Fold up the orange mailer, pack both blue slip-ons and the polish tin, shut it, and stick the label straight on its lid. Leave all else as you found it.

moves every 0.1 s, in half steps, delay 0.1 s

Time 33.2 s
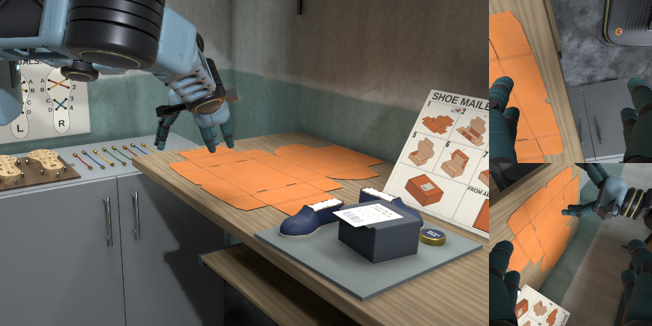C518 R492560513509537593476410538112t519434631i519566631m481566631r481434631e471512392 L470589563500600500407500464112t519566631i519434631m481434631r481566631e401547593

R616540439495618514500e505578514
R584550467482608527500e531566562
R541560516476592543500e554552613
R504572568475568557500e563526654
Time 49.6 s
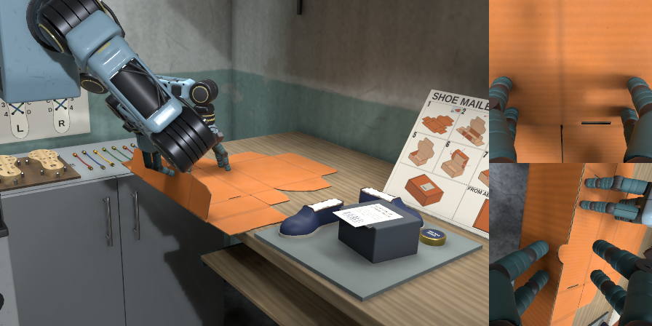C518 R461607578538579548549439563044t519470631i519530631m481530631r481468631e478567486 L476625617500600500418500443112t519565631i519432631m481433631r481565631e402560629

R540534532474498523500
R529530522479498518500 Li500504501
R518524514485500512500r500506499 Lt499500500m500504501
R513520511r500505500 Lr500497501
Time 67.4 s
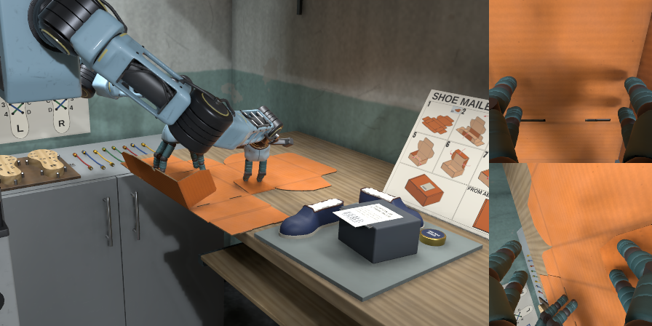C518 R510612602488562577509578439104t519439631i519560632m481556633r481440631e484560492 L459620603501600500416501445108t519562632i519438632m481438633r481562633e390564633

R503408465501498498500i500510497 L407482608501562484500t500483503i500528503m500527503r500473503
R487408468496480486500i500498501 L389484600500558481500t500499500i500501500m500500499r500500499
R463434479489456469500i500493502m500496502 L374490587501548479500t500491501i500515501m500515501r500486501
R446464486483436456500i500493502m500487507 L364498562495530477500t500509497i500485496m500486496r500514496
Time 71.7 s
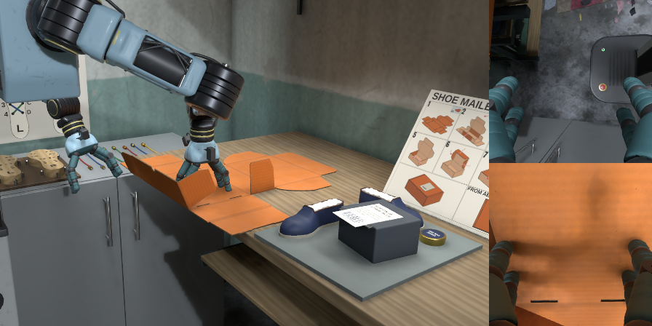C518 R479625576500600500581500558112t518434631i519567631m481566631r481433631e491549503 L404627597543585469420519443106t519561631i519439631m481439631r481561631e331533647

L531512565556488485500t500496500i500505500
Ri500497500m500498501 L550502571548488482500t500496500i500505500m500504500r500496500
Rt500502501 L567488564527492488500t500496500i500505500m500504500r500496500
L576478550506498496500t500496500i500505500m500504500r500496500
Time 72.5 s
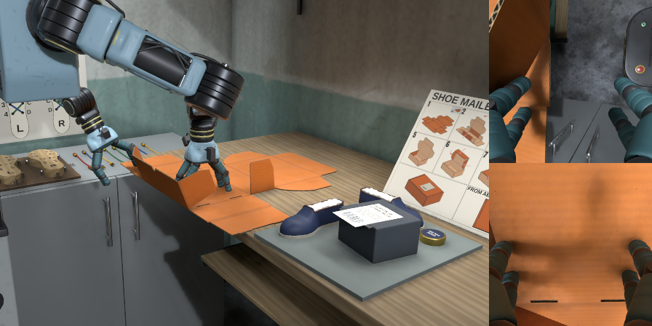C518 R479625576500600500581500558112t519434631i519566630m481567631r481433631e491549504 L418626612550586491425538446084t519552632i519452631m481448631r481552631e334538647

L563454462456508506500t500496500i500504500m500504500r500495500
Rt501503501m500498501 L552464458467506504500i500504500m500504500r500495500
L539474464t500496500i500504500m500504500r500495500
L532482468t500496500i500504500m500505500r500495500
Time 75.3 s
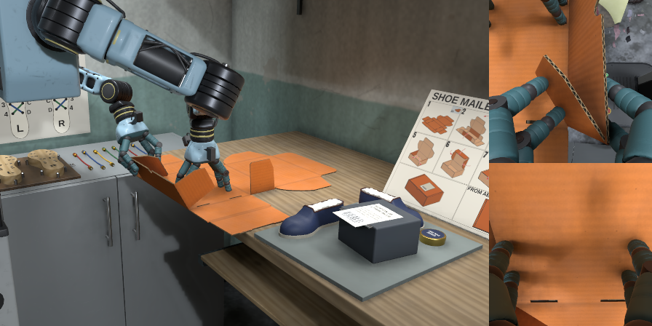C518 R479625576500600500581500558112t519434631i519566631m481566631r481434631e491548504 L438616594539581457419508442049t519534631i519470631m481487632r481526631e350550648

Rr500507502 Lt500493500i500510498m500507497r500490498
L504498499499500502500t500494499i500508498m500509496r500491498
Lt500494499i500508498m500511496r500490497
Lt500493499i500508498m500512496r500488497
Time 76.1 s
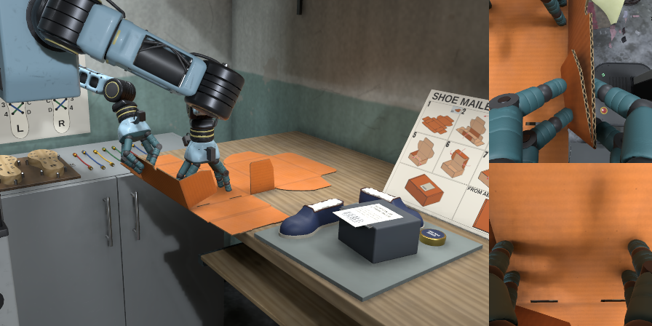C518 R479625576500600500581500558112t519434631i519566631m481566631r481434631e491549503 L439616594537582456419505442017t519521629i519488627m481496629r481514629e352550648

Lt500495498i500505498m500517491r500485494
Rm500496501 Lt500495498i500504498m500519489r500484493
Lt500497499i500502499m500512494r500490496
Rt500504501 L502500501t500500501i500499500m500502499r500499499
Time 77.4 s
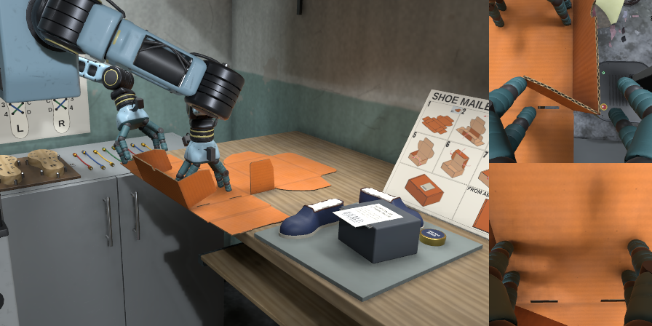C518 R479625576500600500581500558112t518434631i519566631m481566631r481434631e491549503 L437607600537582456419506442094t519555631i519445630m481451632r481553630e348543650

Ri500494502m500496502 L499454554481466513500
Rr500506503 L523478564468442521500
L543498573459424529500
L554512579455416529500
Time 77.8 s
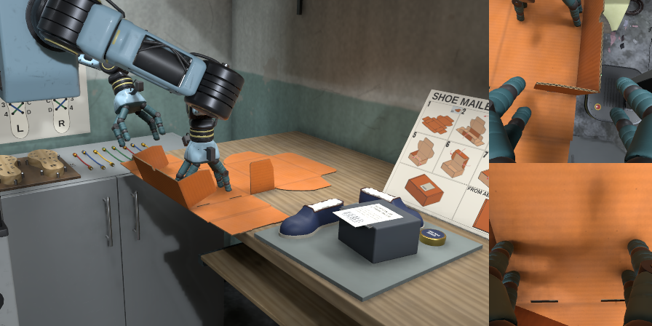C518 R479625576500600500581500558112t518434631i519566631m481566631r481434631e491549503 L435599608539580455428497431091t519554631i519446631m481447631r481553631e343535651

Ri500494502 L563520584452414531500
R499514496501500498500m500496501 L567526585451414528500
R499512496506500494500t501503502r500507502 L570530588449416527500
R497510495511500487500 L572532589447416527500e542534499
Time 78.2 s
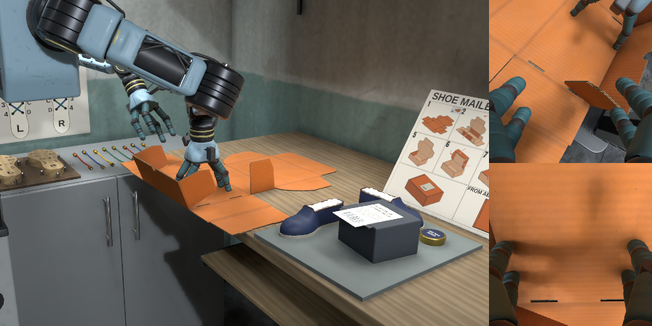C518 R479625576501600500581500558112t518434631i519566631m481566631r481434631e491548503 L445601621547576454468466411091t519553631i519447631m481447631r481553631e346539651

R496510494514500482500 L574534590447416527500
R496508492516500478500i500495501 L574534590445416526500
R496508494516500476500t500505502r500508503 L576536590444416524500
R496510494516500478500m500497501 L577538591442418523500
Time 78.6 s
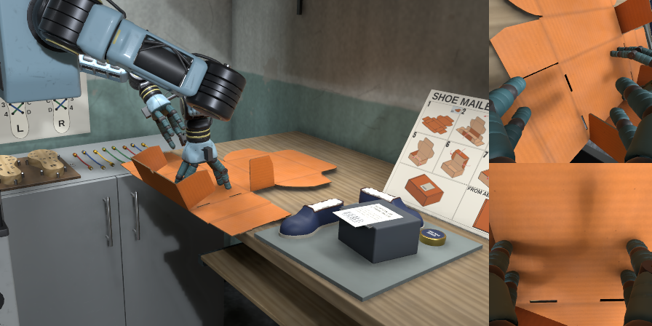C518 R478625576506600505581492558112t519433631i519565632m481565631r481433631e491548501 L455605634555571455509442419091t519553631i519447631m481447631r481553631e353545651

R497510495514500482500i500496501r500508503 L577542591441418520500
R499510497511500485500m500497501 L573540572446428516500
R501512498t500504501i500497501 L561530533465450510500
L546520496484472505500
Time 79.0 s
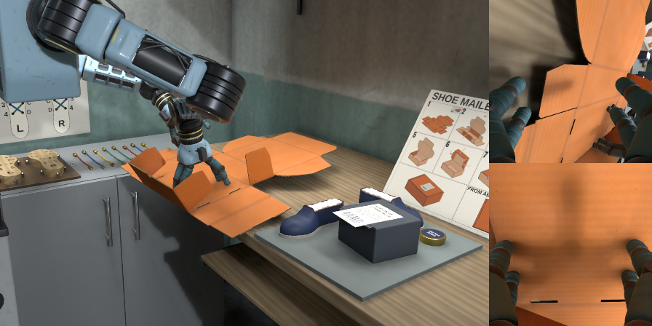C518 R478624575516598512580479557112t519434632i519565631m481566631r481434631e491549498 L469612650566563460549423459091t519553631i519447631m481447631r481553631e364552648

L527510483
hold
Ri500498502
hold
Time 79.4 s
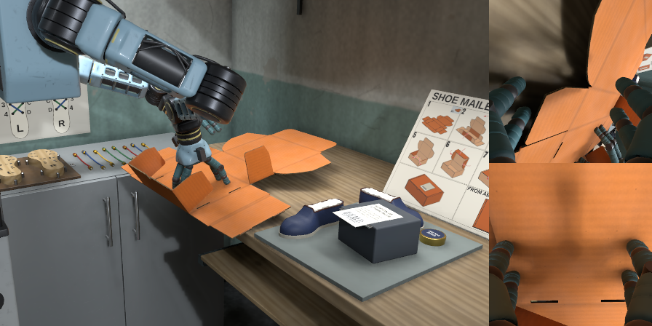C518 R478624575518597513579478557112t519434631i519565631m481566631r481434631e491549498 L474614649569562463555422472091t519553631i519447631m481447631r481553631e368554647

hold
L512502483
L523502468
Rt500503501i500497501m500497502 L531502456
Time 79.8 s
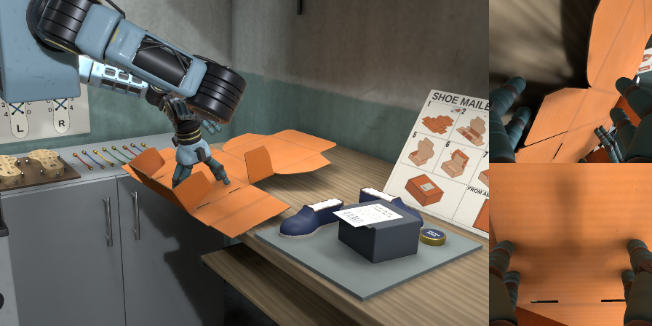C518 R478624575518597513579478557112t519435631i519566632m481566631r481434631e491549498 L475614649570562464555422471091t519553631i519447631m481447631r481553631e368554647

R504514499500500500500 L531500456
R506516500496500507500 L523500468
R506518502489500515500i500498500e499498516
R508520503487502519500t500502501e497498522 L508498488
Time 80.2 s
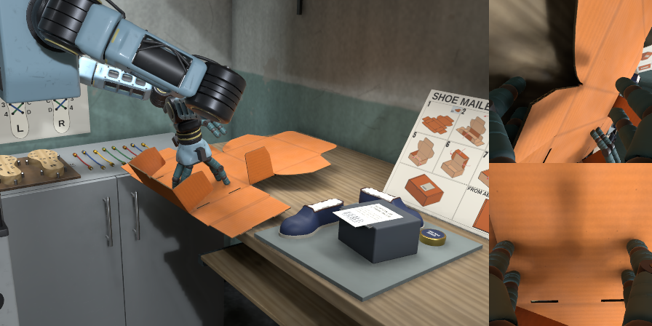C518 R478624575517598513579479557112t519435631i519566632m481566631r481434631e491549499 L479614643569562464555422471091t519553631i519447631m481446631r481553631e371555646

R508520503485500520500 L508492488m500503501
R506520500487500519500m500497501 L509478484
R504518499489500515500 L510464482m500503501
Rm500497500 L516456478m500502500
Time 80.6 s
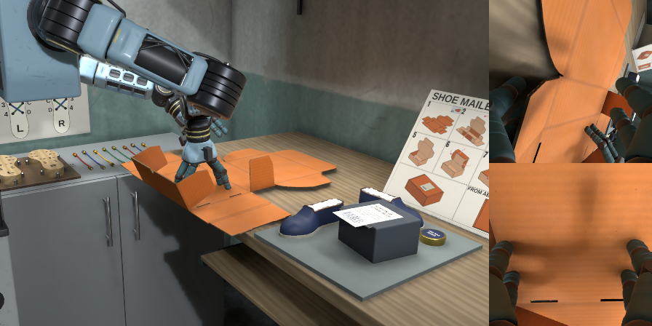C518 R478625575504600503581495558112t518434631i519565631m481566632r481434631e491548502 L480613642569562464555422471091t519553631i519447631m481446631r481553631e371555646

Ri500499500 L520454471m500502500
R501514496500500500500 L527458463
L531464456e521484507
L535474451
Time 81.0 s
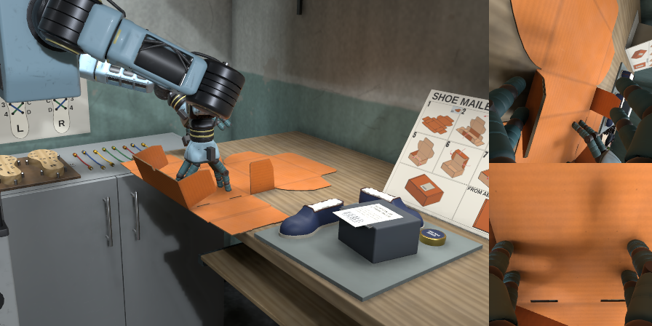C518 R479625576500600500581500558112t519434631i519566631m481566631r481434631e491548504 L483607638570562464555422471091t519553631i519447631m481446631r481553631e372552648

Ri500499501m500497501r500507502 L536484449m500504500
L536496449
L536506449
L535516452
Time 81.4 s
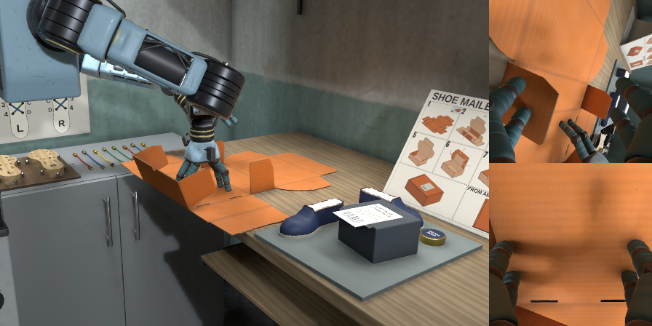C518 R479625576500600500581500558112t519434631i519566631m481566631r481434631e491548504 L488604630569562464555422471091t519553631i519447631m481447631r481553631e376551648

Rm500498502 L531524458m500502501
L525530464
L521534469m500501501
L516534476
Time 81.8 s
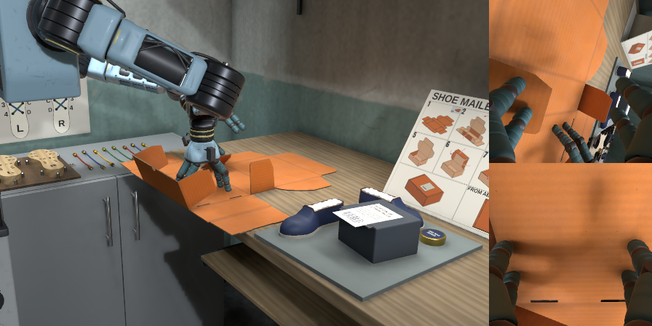C518 R478625576500600500581500558112t519434631i519566631m481566631r481434631e491548503 L493607623569562464555422471091t519553631i519447631m481449631r481553631e381553645

Rm500497501 L513534481500500500500m500499500
L508530488
L507524492
Rr500506503 L504516495m500498500
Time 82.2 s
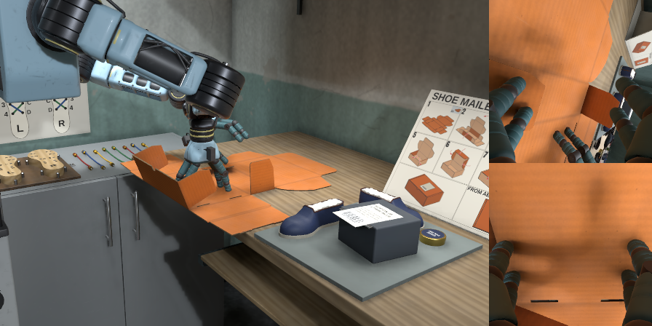C518 R478625576500600500581500558112t519434631i519566631m481566631r481434631e491548504 L495611620569562464555422471091t519553631i519447631m481449632r481553631e384556643

hold
Ri500499501 Lm500496500
Lm500495499
Rr500506502 Lm500494499
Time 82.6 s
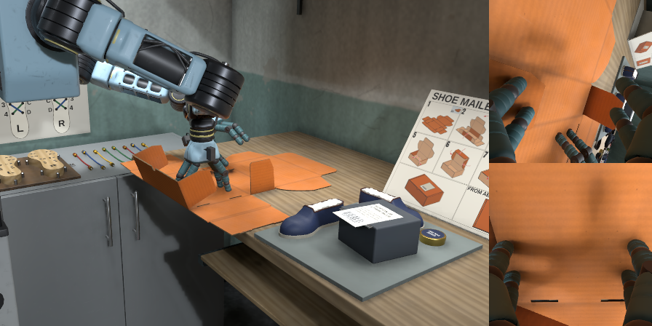C518 R478625576500600500581500558112t519434631i519566631m481566631r481434632e491548504 L495613620569563464556422471090t519553631i519448631m481451632r481553631e385556642

Lm500493499
R499514496 L502506494m500492499
R496514492t500502500 L499506491i500499500m500491499 B503500500
R491514489i500499500 L494506487 B506500500
R486516485t500501500 L489506484m500490498 B509501501
R483514480 L483508480m500490498 B511501501
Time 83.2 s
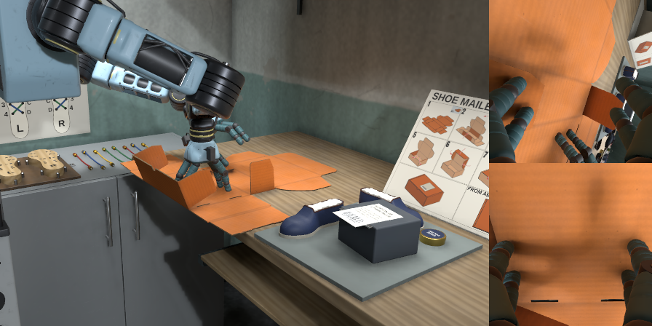C518 R478625576500600500581500558112t519434631i519566631m481566631r481434631e492548504 L496613620569563464556422471090t519553631i519447631m481450632r481553631e385556643

R478514478m500497500 L480506477 B514501501
R477514475499502502500t500502501 L477506475m500489498 B515501501
R475514475m500498500r500506502 L477508475e478496510 B515501501
R475514475r500507502 L476508477501502498500 B515501501
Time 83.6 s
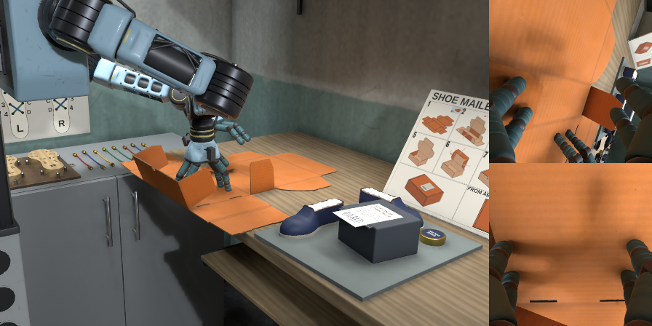C518 R479625576500600500581500558112t519433630i519565631m481565631r481433631e496549505 L496613620569563464556422472091t519553631i519447631m481449631r481553631e386556647

R477514475t500503502 L477508475m500489498 B514501501
R480514478i500501500m500499501 L480508478 B512501501
R483514482 L485508482 B509501501
R488514485m500500501r500508503 L488508485m500488498 B506501501
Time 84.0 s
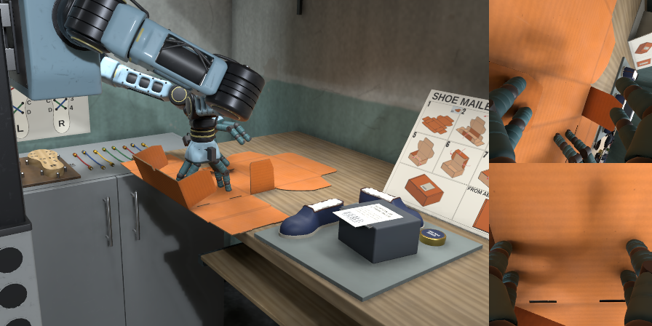C518 R479625576500600500581500558112t519433631i519565631m481565631r481433630e501549506 L496613620569563464556422472091t519553631i519447631m481449631r481553631e387555652

L492508491 B503500500
Ri500501500 Lm500487498
R499514496t501503501
Lm500486498
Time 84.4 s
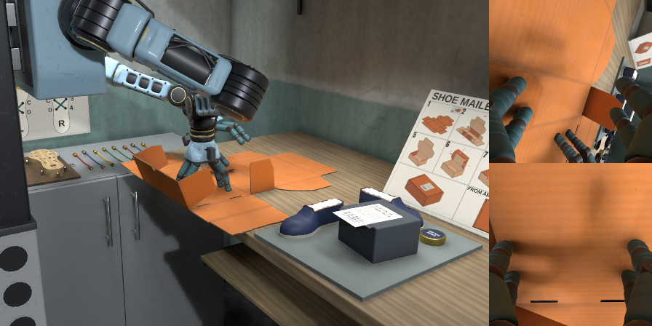C518 R478625576500600500581500558112t518434631i519566631m481566631r481434631e502550506 L496613620569563464556422471091t519553631i519447631m481449631r481553631e387555654

hold
Lm500485497
Ri500499500m500497501
Rt500501500 Lm500484496
Rr500505502
Lm500483496
hold
Rt500501500i500498500m500496501
Lm500482495
Rr500505502
R501502498t500500501i500498501m500496502 L501494498500500500500t500493500i500507500m500497499r500494500
R501510498r500505502 L496474501t500488500i500512500m500508500r500489500
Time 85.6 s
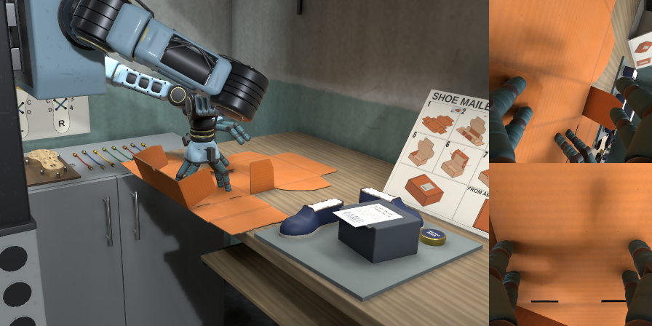C518 R478626575500600500581500558112t519435631i519567630m481567630r481434631e502550506 L496613620569563464556422471091t519553631i519447631m481449632r481553631e387555654

R501516498 L488446504t500488500i500512500m500510500r500489500
R499518497 L477412513t500489500i500512500m500511500r500489500
Ri500499501 L473398518501502496500t500495500i500505500m500510500r500496500
L487410521510512484500t500496500i500505500m500504500r500496500
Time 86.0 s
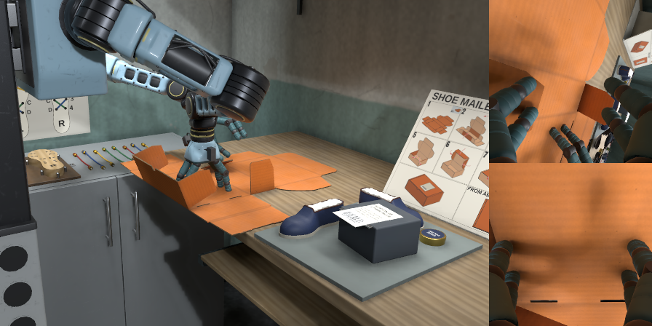C518 R479625576500600500581500558112t519433631i519566631m481566631r481434631e502550506 L494606621569563464556422471065t519540631i519459631m481457631r481542631e384552656

L504432518517522470500m500504500r500496500
Rt500501500 L519454519523528463500t500496500i500506500m500504500r500494500
L523470525524528466500t500489499i500515498m500515498r500485498
L523488533523526476500t500496499i500506499m500505499r500495499
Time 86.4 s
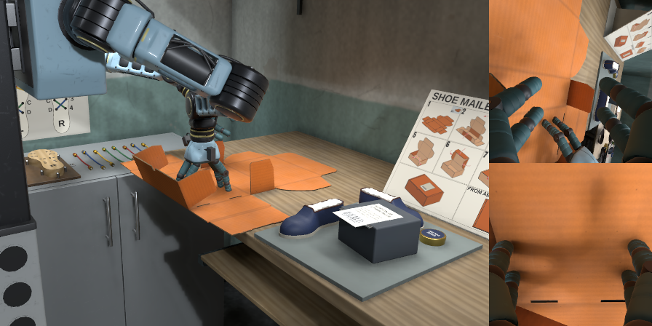C518 R478625576500600500581500558112t519434631i519566631m481566631r481434631e502550506 L494594624573557462543419461056t519536631i519464631m481462631r481537631e380548658

Ri500498501m500496502r500505501 L522502541521528488500t500503500i500496500m500498500r500502500
Rt500502500 L522520547514532503500
L523532546504538512500
L525542538494540519500m500498500
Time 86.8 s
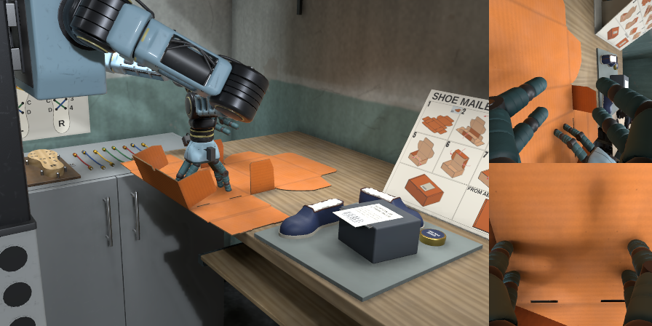C518 R478625576500600500581500558112t519434631i519566631m481566631r481434631e502550506 L497593630571555457529421446052t519535631i519467631m481466631r481534631e383549658

L525546527483536520500i500499500
L524548517475530517500
L518550508474522514500
Rt500502501r500505502 L510554501480514508500
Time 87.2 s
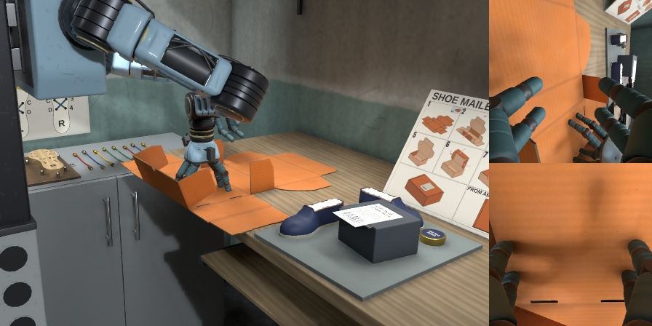C518 R478626576500600500581500558112t519434630i519566631m481566631r481434630e502550506 L501600635555558440525420446056t519536631i519464631m481464631r481535631e397552652

Rm500495501 L504556499
Rt500502502r500505503 L501544498
L500526500
Rr500505503
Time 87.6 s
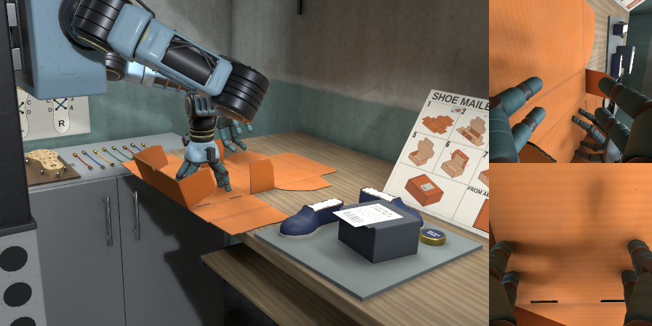C518 R478626576500600500581500558112t518433631i519566631m481566631r481434631e502550506 L502608635549554431525416452056t519536631i519464631m481464631r481535631e408554646

Ri500498501
hold
Rm500496502
L497502497
L490506492
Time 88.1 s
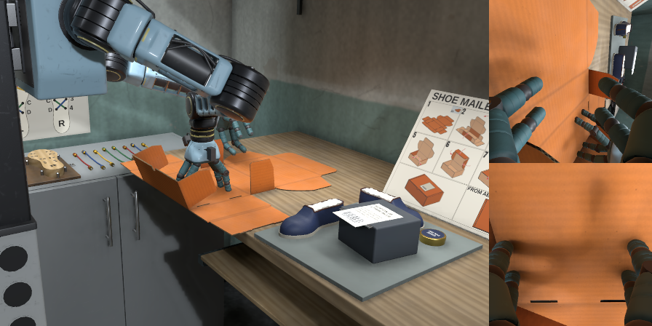C518 R479625576500600500581500558112t518434631i519566631m481566631r481434632e502550506 L502609635549554432525416451056t519536631i519464631m481464631r481535631e408555645

L483506488
Rr500505501 L479504487
L481498487498498499500e467502516
Rt500503500 L482490490498496499500
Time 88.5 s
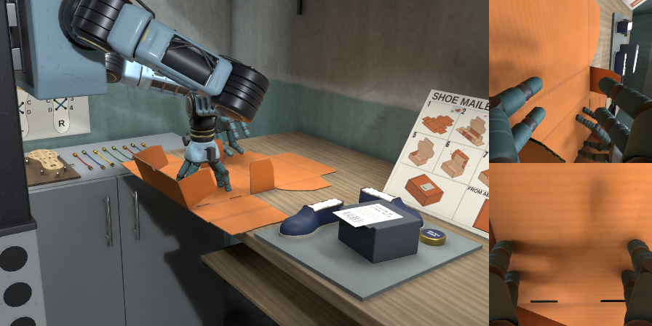C518 R479625576500600500581500558112t518434631i519566631m481566631r481434632e502550506 L500610634549554432525416451056t519536631i519464631m481464631r481535631e405556646

L484484490496492499500
Rm500496502r500505502 L480476489494488498500
L477470488493486496500
L471464486491484495500
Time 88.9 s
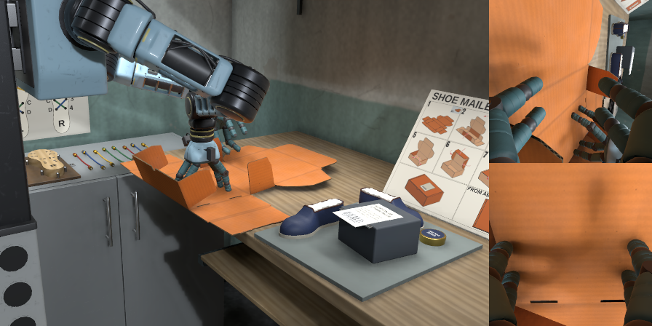C518 R478626576500600500581500558112t518434630i519566631m481566631r481434631e502550506 L497607632553553434526415453056t519536631i519464631m481464631r481535631e398556650

Rt500503502 L462460481490482492500
Rr500506502 L456458475490480492500
L448460468490478492500m500501500
L444464466490478492500
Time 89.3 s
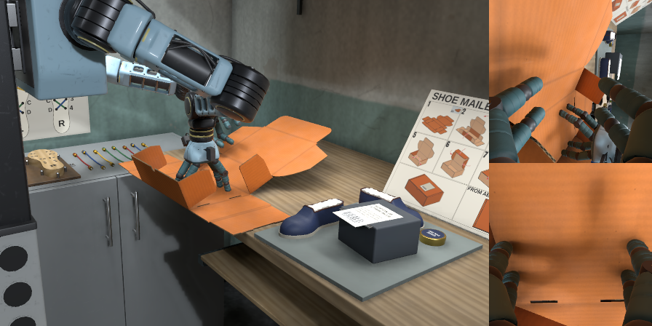C518 R478625576500600500581500559112t518433631i519566631m481566631r481434631e502550506 L492601630561548437527413459056t519536631i519464631m481464631r481535631e387556653

L441472463488478492500
Ri500499501m500496501 L438480464488476492500
L437490462488480492500
L437498460490486492500m500497500
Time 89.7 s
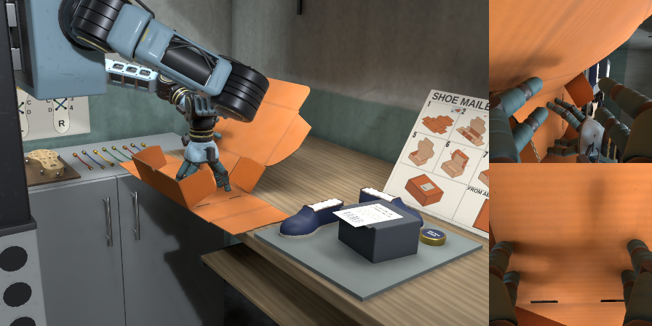C518 R478625576500600500581500559112t518433631i519566631m481566631r481434631e502550506 L483596625571542444527410467056t519536631i519464631m481467631r481536631e372554656

Rt501504501 L442504459492494493500m500495500
Ri500499500 L449510464492498493500m500494500
L456514468494500494500m500493500
L462518475494500494500m500493500
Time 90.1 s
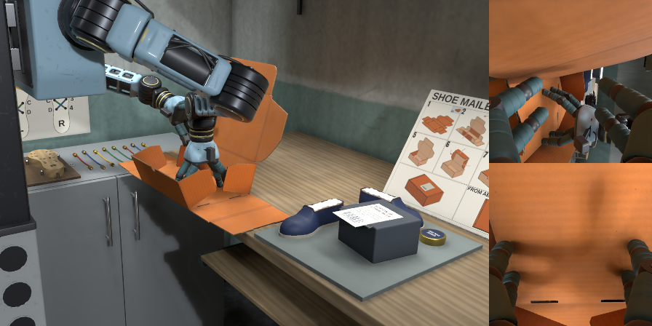C518 R478625576500600500581500559112t519434631i519566631m481566631r481434631e502550506 L474596619575537445525407472056t519536631i519464631m481467631r481536631e361552655

Rt501504502r500506503 L471520480496500494500m500493500
L480520483496500494500m500492500
L490518486
Ri500498501 L498518489
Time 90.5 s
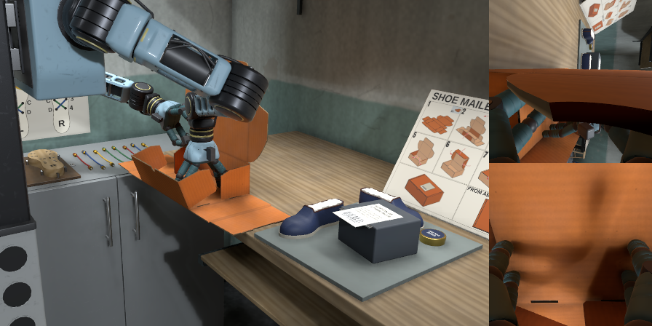C518 R478625576500600500581500559112t519434631i519566631m481566631r481434631e502550506 L469598616576533445522406474054t519536631i519466631m481465631r481536631e356554652

L503516492m500492501
Li500495500
L504514495i500493501m500488501
Rt500503501r500505502 Li500492501
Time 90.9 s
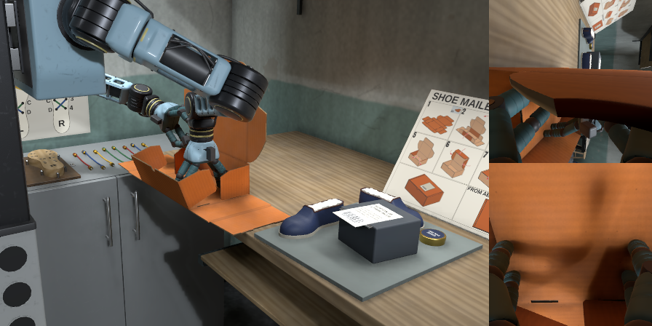C518 R478625576500600500581500559112t519434631i519566631m481566631r481434632e502550506 L469599615576533445522406473051t519536631i519469630m481469631r481536631e356554652

L504512495496500499500i500490501m500486500
Li500489501m500484500
Rr500505501 Li500488501
R503514497500502500500t500508500i500491500m500490501r500509500 Li500487501m500483500
R506494496500500500500t500512500i500487500m500487501r500512500 Li500486500m500482499
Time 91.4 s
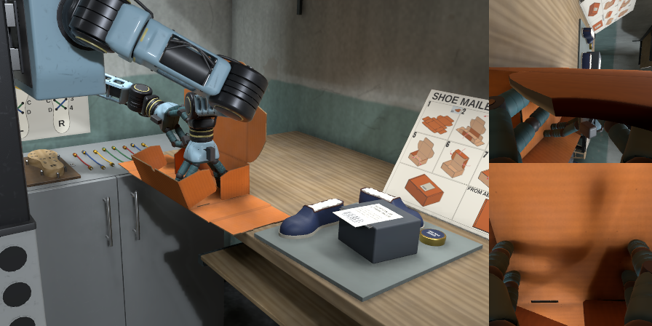C518 R478625576500600500581500559112t518434631i519566631m481566631r481434631e502550506 L469599615576533445521406473051t519536631i519469631m481468631r481536631e356554652

R510468495t500513500r500513500 Li500486500m500482499
R518428496500498500500t500513501i500486501m500486501r500514501 Li500485500m500481499
R526390498t500512500i500487500m500489500r500512500 Li500484500m500480499
R538364500t500512500i500488500m500489500r500512500e529436484 Li500483500m500480498
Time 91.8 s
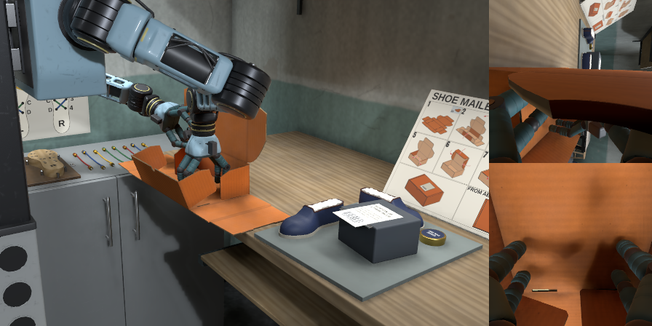C518 R480619575500600500580500560088t518449631i519553631m481553632r481448631e503548505 L469599615576533445522406474052t519536631i519468631m481467631r481536631e356554652

R549356504t500511500i500488500m500489500r500511500 Lm500480498
R563368513t500512500i500488500m500489500r500512500 Li500483499m500480498
R570390519t500512500i500488500m500489500r500512500 L501516496i500483499m500480498
R560422516t500510500i500488500m500489500r500512500 Li500482499m500479498
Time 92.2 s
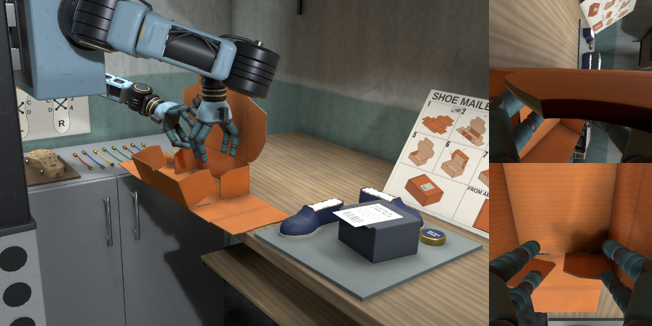C518 R487598576500600501580500560059t518464631i519539631m481540632r481461631e507539502 L469598615576533445522406473054t519536631i519466631m481466631r481536631e356554652

R539450505t500505500i500495500m500490500r500505500
R511470479t500503500i500495500m500495500r500505500 Li500482499
R489482456500508500500t500506498i500491498m500491498r500509498 Lm500479498
R477492450503534497500t500516495i500477493m500478493r500524493 Li500481499
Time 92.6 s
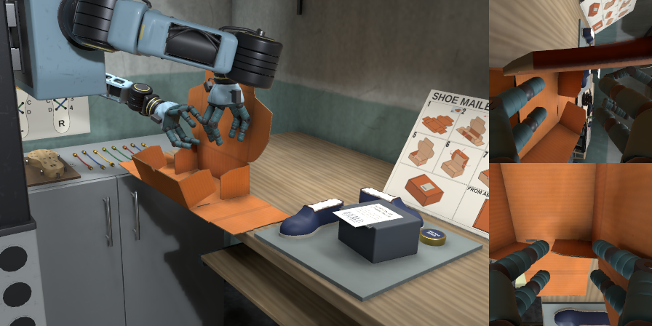C518 R493590576500600500580500560042t518471631i519530631m481530632r481469631e509534502 L469598615576533445522406473054t519536631i519466631m481465631r481536631e356554652

R475502454504562495500t500499500i500500501m500499500r500501500 Lm500478498
R479510463506582494500i500506502e495508465 Li500480499
R484512471506592494500i500511503e495510471
R489514475508596494500t500497501e494510473 Li500480499m500478498
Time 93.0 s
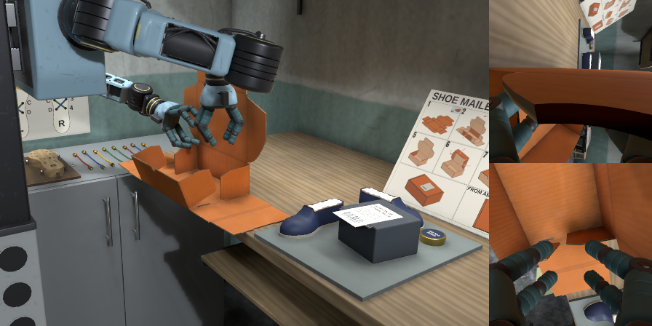C518 R490590569503600503595496532035t518473631i519524631m481525631r481475630e508535495 L469598615576534445522406473055t519536631i519465631m481465631r481536631e356554652

R491516478508596494500e494516475 Li500480499
R492516478510596495500e493516477
R492516478513596494500e491518476 Li500479499m500478498
R492514478516596495500e488520473
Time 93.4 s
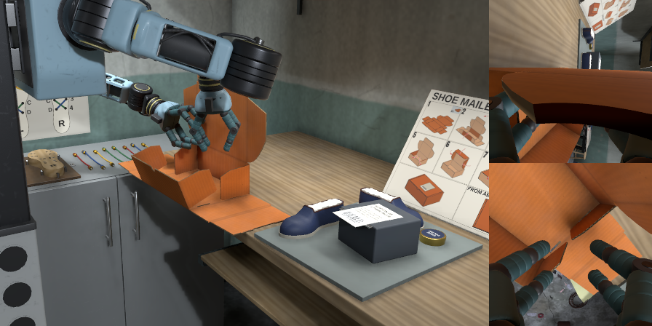C518 R488592565508600505598493479040t518472631i519528631m481528631r481472631e507537491 L469598615576534445522406473055t519536631i519465631m481465631r481536631e356554652

R492514478521594494500e487518468
R491514478528592492500e484518459
R490518480532584492500e482518454 Lm500478497
R498542489525558494500e482524466
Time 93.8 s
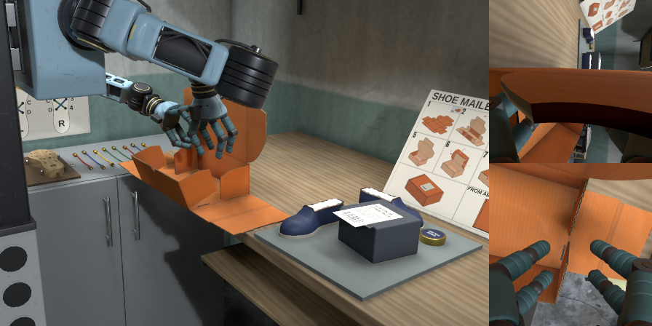C518 R487594561516598511574495433040t518472631i519528631m481528631r481472631e505539485 L469598615576534445522406473056t519536631i519464631m481464631r481536631e356554652

R504570499e483528482 Li500479498
R511594506e484534497
R511600510e480542502
R510596508e475550500
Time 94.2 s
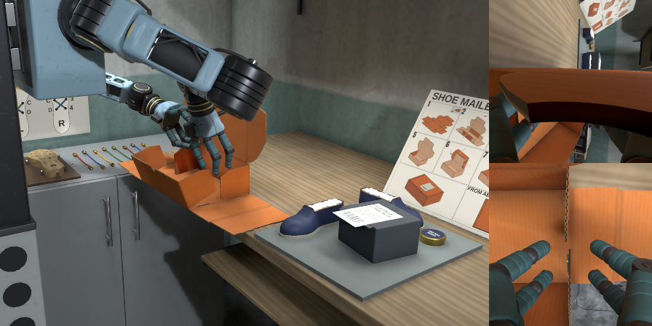C518 R487605561520597515560500420040t518472631i519528631m481528631r481472631e503544481 L469598615576534445522406473056t519536631i519464631m481464631r481536631e356554652

R506580506e473548497
R505554504501500498500 Lm500479498
hold
hold
